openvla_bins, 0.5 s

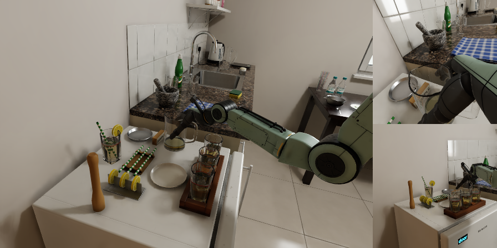R -47 18 920, -76 56 34, 9 -43 90, 115, tips 19 -11 148, 27 126 149, 5 124 150, -16 124 146. Camera 527, 9 -89 -45

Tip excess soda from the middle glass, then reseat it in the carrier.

137 121 123 128 128 128 255 128 128 128 128 128 128 128 128 128 128 128 128
